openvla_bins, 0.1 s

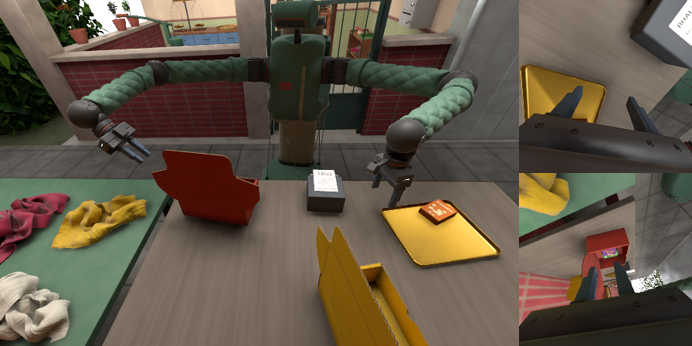R -396 -56 802, 73 61 29, 23 -63 74, 30. L 389 65 738, 6 77 63, -18 -61 77, 79. Base. Camera 635, -6 -77 -63

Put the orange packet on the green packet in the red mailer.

128 128 128 128 128 128 70 147 129 127 128 124 124 182 128 128 128
